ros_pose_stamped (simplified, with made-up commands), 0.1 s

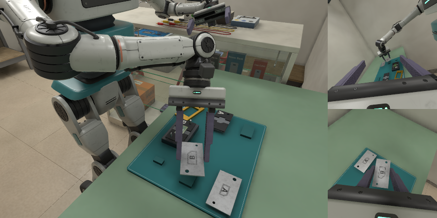R 570 -166 76, 28 -47 -84, -86 -52 0, 55. L 373 243 269, 39 -92 -7, -87 -35 -34, 128. Base. Camera 714 -469 457, -49 64 -59, 80 60 -1
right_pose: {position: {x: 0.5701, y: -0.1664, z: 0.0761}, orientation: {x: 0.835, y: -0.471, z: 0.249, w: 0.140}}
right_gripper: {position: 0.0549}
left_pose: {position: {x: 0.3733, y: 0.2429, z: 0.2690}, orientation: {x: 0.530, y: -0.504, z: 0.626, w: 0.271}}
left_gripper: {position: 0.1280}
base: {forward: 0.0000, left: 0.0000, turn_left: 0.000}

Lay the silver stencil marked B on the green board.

right_pose: {position: {x: 0.5617, y: -0.1539, z: 0.0752}, orientation: {x: 0.901, y: -0.330, z: 0.265, w: 0.099}}
right_gripper: {position: 0.0490}
